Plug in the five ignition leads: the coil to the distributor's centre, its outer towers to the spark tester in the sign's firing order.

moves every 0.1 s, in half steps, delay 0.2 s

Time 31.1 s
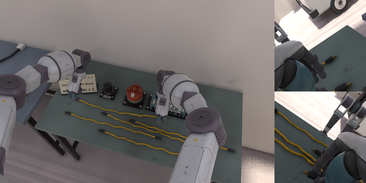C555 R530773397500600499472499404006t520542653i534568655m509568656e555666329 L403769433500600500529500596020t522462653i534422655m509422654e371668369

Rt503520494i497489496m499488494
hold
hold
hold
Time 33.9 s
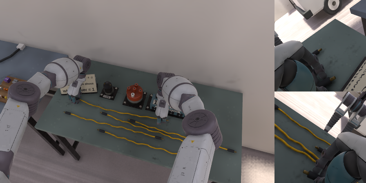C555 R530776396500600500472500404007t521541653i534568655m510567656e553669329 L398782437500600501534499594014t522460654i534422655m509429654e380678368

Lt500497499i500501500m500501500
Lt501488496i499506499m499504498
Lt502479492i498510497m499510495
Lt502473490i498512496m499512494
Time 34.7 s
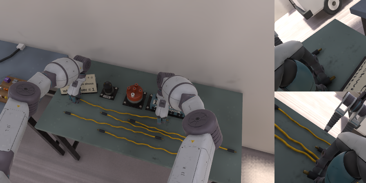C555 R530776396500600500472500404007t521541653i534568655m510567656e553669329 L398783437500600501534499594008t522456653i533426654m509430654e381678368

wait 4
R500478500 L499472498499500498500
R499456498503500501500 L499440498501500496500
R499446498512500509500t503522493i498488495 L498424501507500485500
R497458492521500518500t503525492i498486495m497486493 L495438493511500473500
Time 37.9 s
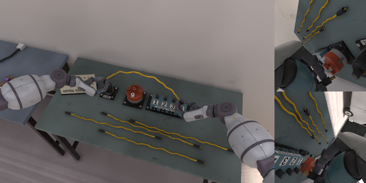C555 R555738401462529588417531454006t520541653i534568655m509567656e611674262 L448738438568520570439461570007t521455653i533426654m508430654e323680341

R505504507513520525500 L581504490498474471500
R500504506513520525500 L580504486498474471500
R498502505513520525500 L577504485496474472500
R495504504511520524500 L573506485496474472500
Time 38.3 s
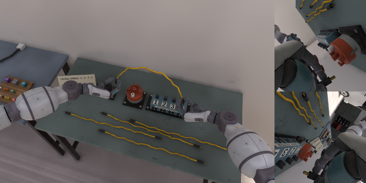C555 R558738403471514595407519468006t520541653i534568655m509567656e610684256 L464738437557507582421477556007t521455653i533426654m508430654e329696338

R500502511508518523500 L571502492496476476500
R505506520507514519500 L571506502495478480500
R512524540506508511500e476534528 L566514525497486486500
R516546556 L558532543
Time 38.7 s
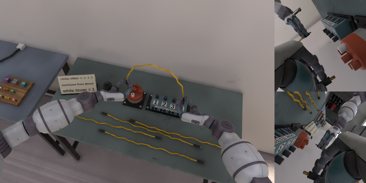C555 R558738405483503598402505483006t520541653i534568655m509567656e607694251 L479738434542501591409494542007t521455653i533426654m508430654e342719331

R513550555 L538534546
R508542540 L520528538
R502522518 L506516517
hold
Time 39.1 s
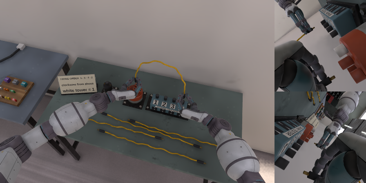C555 R561746415486499599401500486006t520541653i534568655m509567656e601701260 L491743442536500593407500536007t521455653i533426654m508430654e358729331

hold
R499502498
hold
R501502502
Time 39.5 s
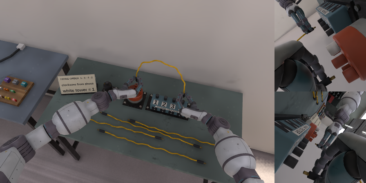C555 R562748417486499599401500486006t520541653i534568655m509567656e599703262 L491744444536500593407500536007t521455653i533426654m508430654e360730332

L500502500
R500500500
hold
hold
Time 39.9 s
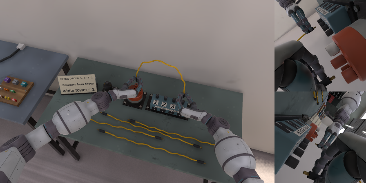C555 R562749417486500599401500486006t520541653i534568655m509567656e599703262 L491745444536500593407500536007t521455653i533426654m508430654e361730332

hold
R507512491496500514500 L496512499501502504500
R513520483495500523500 L493522498500502506500
R510524486498500518500 L495524498
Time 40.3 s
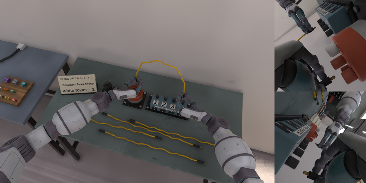C555 R562749417486500599401499486006t520541653i534568655m509567656e599703263 L491745444536500593407500536007t521455653i533426654m508430654e361730331

R505512496 L499514498
L500508500
hold
hold
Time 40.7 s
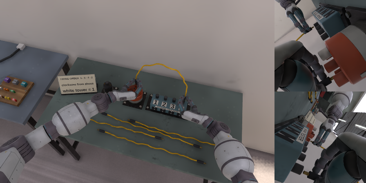C555 R564753414486500599402489486006t520541653i534568655m509567656e597707262 L491749444537501593407498537007t521455653i533426654m508430654e360730331

hold
R500502500
hold
hold
L499498498
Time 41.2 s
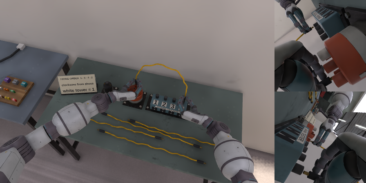C555 R564753415486500599402489486006t520541653i534568655m509567656e597707262 L491750444537501593407498537007t521455653i533426654m508430654e360730331

hold
hold
hold
L500502500
R499502498 L500504500
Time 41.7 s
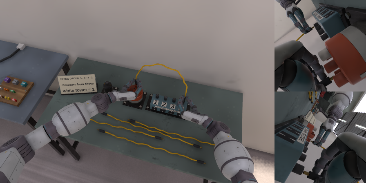C555 R564753415486500599402489486006t520541653i534568655m509567656e597707262 L491749444537501593407498537007t521455653i533426654m508430654e360730331

R499504498 L500506500
R500508500 L500508500500502500500
R501510502500496500500 L498510501500510500500
R503512501500492500500 L496510501500518500500
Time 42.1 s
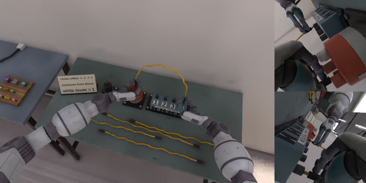C555 R564754414486500599402489486006t520541653i534568655m509567656e597708262 L490750444537501593407498537007t521455653i533426654m508430654e360731331

R501514502498500501500 L497514503500508500500
R499518503498512501500 L499516504500492500500
R501522502498518501500 L503518503498482501500
R504522505499516498500 L502518506498482501500
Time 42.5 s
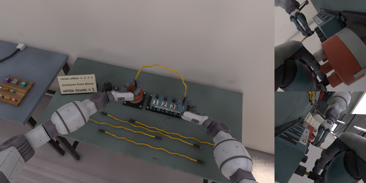C555 R563755415485500599402488485006t519542653i534567655m509568656e596708264 L490752444543500590410498543007t521455653i533426654m508430654e360729332

R509518507499502498500 L497518510498492501500
R513520506497488499500 L494520508498502501500
R511518507496488499500
L497518510499500503500
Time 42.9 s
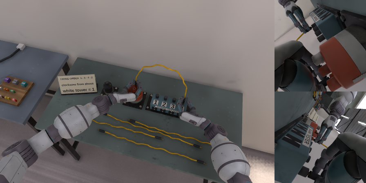C555 R564756415490499600401489490006t519542653i534568655m509568656e595711261 L490753444536500593407498536007t520455653i533426654m508430654e363734328

R506518506497500499500
hold
hold
R503508503t505526491i497486494m499485492 L499508504499500503500t504477492i499510497
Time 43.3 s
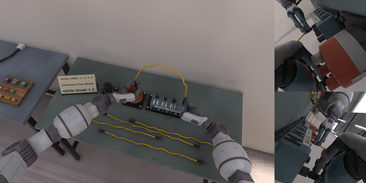C555 R564757415486499599402488486006t519542653i534568655m509568656e594710264 L490753444537500593407498537007t520455653i533426654m508430654e363734329

R503502501498500501500t504516495i498493497m500493495 L500500500500500500500t503486495i500506498m500506497
R501500504501500496500t503503499i500506500m500505498 L501498504t501498499i501501500m501499499
R502500506500500489500t502497500i501511501m500510499 L503496508t500504500i501499500m501495500
R502500506501500485500t502495501i500510500m500509499 L503494509497498499500t501504501
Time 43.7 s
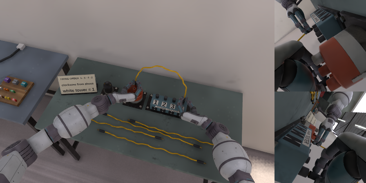C555 R564757415486499599402489486008t519542653i534570655m509570655e595710263 L490753443537500593407499537009t521456653i533426654m508429654e362734328

R498500507500500483500t503495501i499506499m500507500 L501494510t500504501m501496501
R498500505500500489500t501497500i499501499m500502500 L500496506i500500501m500498501
Rt500499500i500499499 L501500502t500501500m500499500
Rt499500500m500499500 L502504499500500500500t500499500m500501500
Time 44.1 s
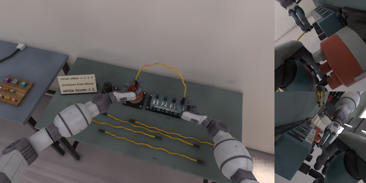C555 R564756416486500599401499486021t522538654i534579655m509579655e597707263 L491751445537500593407500537016t521460653i534424654m509424655e363733329

Ri500499500
Rt500501500
hold
R499504498 L497506499
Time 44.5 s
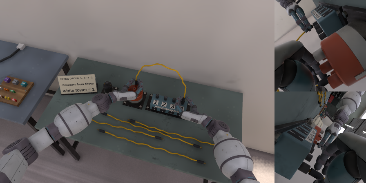C555 R564756416486500599401499486020t521538654i534578654m509578655e597707263 L491751445537500593407500537015t521460654i534424655m509425655e363733330

R499506496 L497508499
R499506496 L499508498i500501499
hold
hold
hold
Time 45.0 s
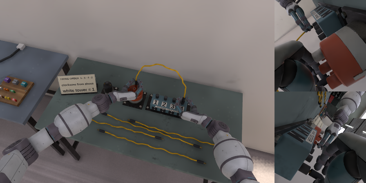C555 R564757416486500599401499486020t521538654i534578655m509578654e597707263 L491752445537500593407500537015t521459654i534424655m509425655e363733329

hold
Rt500504500i500496500m500496500 Lt500495500m500504500
Rt500506500i500495500m500495500 Lt500494500m500506500
Ri500495500m500495500 Lt500496500
Rt500501500i500494500m500495500 Lt500497499m500502499
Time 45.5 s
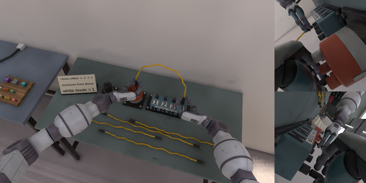C555 R564757416486500599401499486016t521540654i534576655m509576655e597707263 L491752445537500593407500537013t521458654i534424655m509427655e363734329

Ri500499500m500495500 Lt502482494i498509498m499509496
Rt500500499m500495499 Lt504467487i497516495m498515492
Rt501511497i499495498m500497498 Lt506458480i496521492m498520489
Rt503526491i498487495m499492495
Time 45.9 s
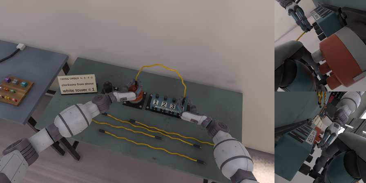C555 R563757416486500599401499486012t521540654i534573655m509571655e597707263 L491752445537500593407500537009t521456654i534425655m509428655e363734329

Rt504533488i497484494m499489494 Li497520492
Rm499487494 Lm496519490
R501504502500496500500t504530489 L498508501500508500500
R504508505500490500500 L493512505500524500500
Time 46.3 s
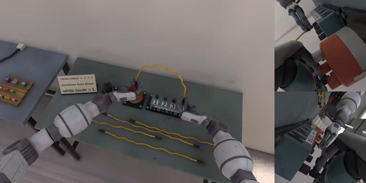C555 R564757416486500599401499486008t521543653i534572655m509571654e597707263 L491752445537500593407500537008t522455653i533426655m512429654e363733329

R504514505499494498500t504531488i497483494m499486493 L492516507
R502518506499508498500t505535485i497481493m498484492e500502494 L496520506498498501500
R499522504497522499500t506538483i496479492m498482491 L499524504498482501500
R500526506498526501500t506540481i496478491m498481490 L500528506499474503500
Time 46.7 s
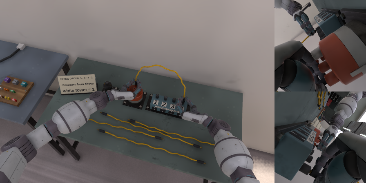C555 R564757416483499599401500483008t520544653i533572655m510571655e595707266 L491752445546499589411500546007t522455653i533426654m512429654e362730332

R505526509498514501500 L499530509499482503500
R510526509497492499500 L496528508497496503500
R512524510497482497500 L493528511497504503500
R512524509
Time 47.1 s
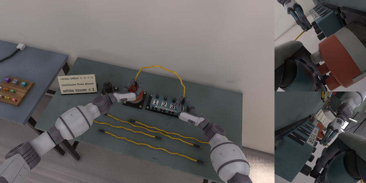C555 R563757416494499600400499494007t518544653i533572655m509571655e595710261 L491752445535498594406500535008t521455653i533426655m512429654e366736327

hold
hold
R507524508497500497500
hold
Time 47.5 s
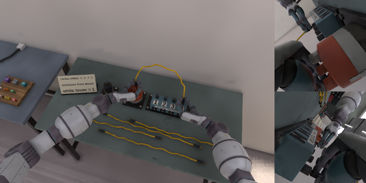C555 R563757416487498599401499487007t518544653i533572655m509572655e595708265 L491753445537499593407500537008t522455653i533426655m512429654e366735328

hold
hold
R511524507497492497500
R514524503497488497500
R512528504495500498500
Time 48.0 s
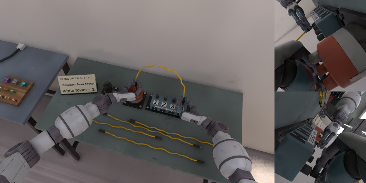C555 R563757416486498599401499486007t518544653i533572655m509572655e595708265 L491753445537499593407500537008t522455653i533426655m512429654e366735328

R508532506495518498500
R505536509497526497500 L494520508499500503500
R506538511497524497500
R510538516495504498500
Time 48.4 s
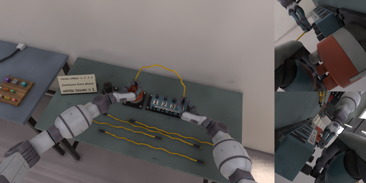C555 R564757416489498599401499489007t518545652i533573655m509572655e595708265 L491753445537499593407500537008t522455653i533425655m512429654e366735328

R515538518495484498500
R516538515494484496500
R512538510
hold
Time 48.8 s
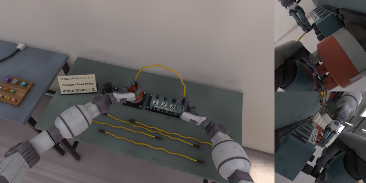C555 R564758416487498599401498487007t518545652i533573655m509572655e594709264 L491753445537499593407500537008t522455653i533426655m512429654e366735328

hold
hold
R512534509497494497500
R513532506497490497500
R510532503496502495500
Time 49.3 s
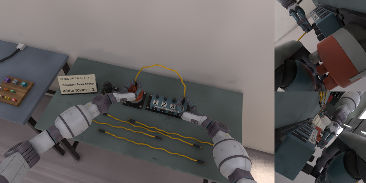C555 R564758416486498599401498486007t518546652i533573655m509572655e594709266 L491753445537499593407500537008t522455653i533425655m512429654e366735328

R504534501494516496500
R503536501494524496500
R503536503497524497500
R508538504497504497500e498502501
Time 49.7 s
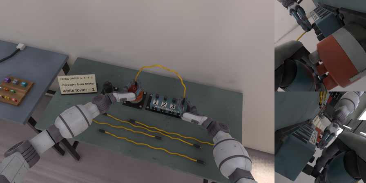C555 R564758416489498599401498489007t519546652i533573656m509572655e595710263 L491753445537499593407500537008t522455653i533425655m512429654e365735328

R514538504495484498500
R514538504494484496500
hold
R508538504
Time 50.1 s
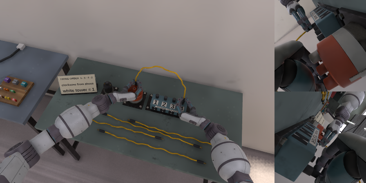C555 R564759416489497599401499489007t519546652i533573656m509572655e595709264 L491753445537499593407500537008t522455653i533425655m512429654e365735328

hold
hold
hold
L493528511499508503500
L491532512499514503500
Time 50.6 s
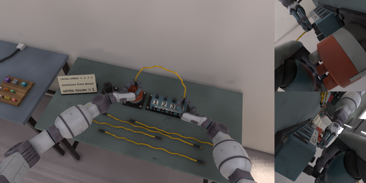C555 R564759416486497599401499486007t519546652i533574656m509572655e595709265 L491753445537499593407500537008t522455653i533425655m512429654e365735328

L491532512497502503500
L495530510497488503500
R507530502 L498524505497488503500
R504522501 L499518503
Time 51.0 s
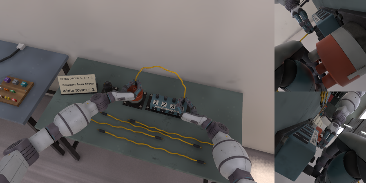C555 R564759416487497599401499486007t519546652i533574656m509572655e594709265 L490753445542498591409500542008t522454653i533425655m512428654e365733330

R502514499 L498510501
R501508497 L499506498
R501506497 L499502498
R501504497 L499500498
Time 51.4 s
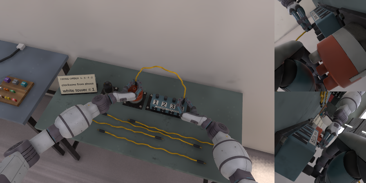C555 R564758415487499599401499487007t520545652i533574656m510572655e596708264 L491753445537500593407500537008t522455653i533425655m512429654e364735329

R499508498 L499504498
R499514498 L499510498
hold
hold
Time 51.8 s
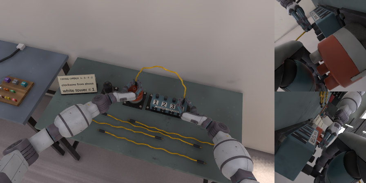C555 R564758416487499599401500487007t521545652i534574656m510572655e597707263 L491753445537500593407500537008t523455653i533425655m513429654e363734329

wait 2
R501514497
L499512498
L499516496
hold
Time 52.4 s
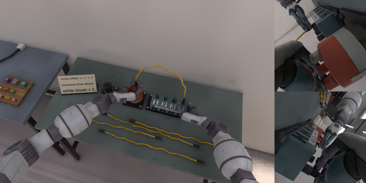C555 R564758416487499599401500487007t520545652i534574656m510572655e596707263 L491753445537500593407500537008t523455653i533425655m513429654e364734328

hold
R501514497t506538483i496476490 Lt504460481
Rt504529488i497482493m498485492 Lt503470487i498515494m495515493
Rt502510497i499493497m499496497 Lt500489496i499506498m497505497
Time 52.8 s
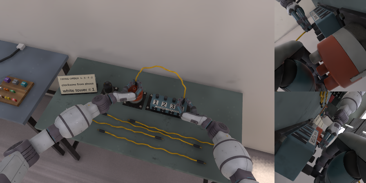C555 R564758415487499599401500487007t520545652i534574656m510572655e596707264 L491753445537499593407500537008t522455653i533426655m513429654e364735328

Rt501497500i499501499m499503499 Lt500503500i500499500m499497500
Rt501495501i499502499m500504500 Lt500505500m499495500
Rt502495501m500503500 Lt501505500i500499500m499495500
Rt502496501i500501499m500502500 Lm499496500
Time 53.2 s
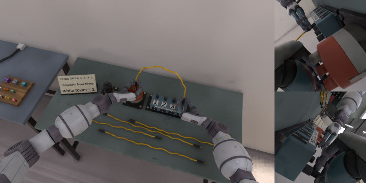C555 R564759415487500599401500487013t520542653i534575655m509575654e596708264 L491754445537500593407500537013t521458653i533424655m510426654e364735328

Rt501499500 Lt500501500i501500500m499499500
R500502500
R499498492t500501500 L497504491m500501500
R500492483m500499500 L494500483
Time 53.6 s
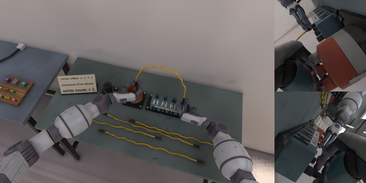C555 R564759415487500599401500487017t522539653i534577654m509577655e596707263 L491754445537500593407500537018t522461653i533423655m509423654e364735328

R503486471 L490494472
R506482462 L487486464
R505480456 L485480459
R506478457 L483478459
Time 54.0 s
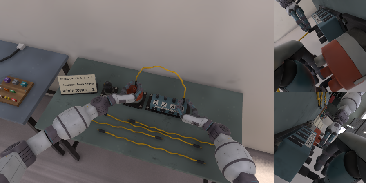C555 R565757411487500599401500487016t522540654i534576654m509576655e599706260 L489752441537500593407500537017t521461653i534424655m509424654e361735327

R503486473 L491488474
R501498491 L497500491
hold
hold
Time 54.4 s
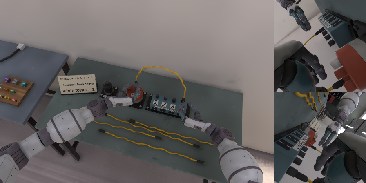C555 R565752404487500599401500487016t522540654i534576654m509576655e603702251 L487748434537500593407500537017t521461653i534424655m509424654e353733324

hold
hold
L500500500
R499502498 L501496502
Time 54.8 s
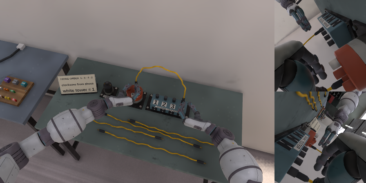C555 R566752404487500599401500487016t522540654i534576654m509576655e603702251 L487748434537500593407500537017t521461653i534424655m509424654e353733324

hold
R502502499 L500500500
hold
hold
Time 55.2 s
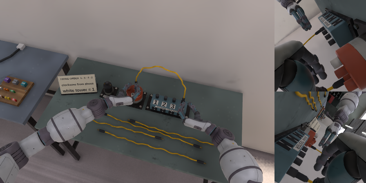C555 R566752404487500599401500487016t522540654i534576654m509576655e603702251 L487747434537500593407500537017t521461653i534424655m509424654e353733324

hold
R497500486496496495500t500498500i500502501m500502500 L492502488502508506500t500502500i500498500m500498500
R497496473494490489500 L485502476504518511500
R497488467494488483500 L480496473504526518500
R496490465491486482500 L480496473503530520500
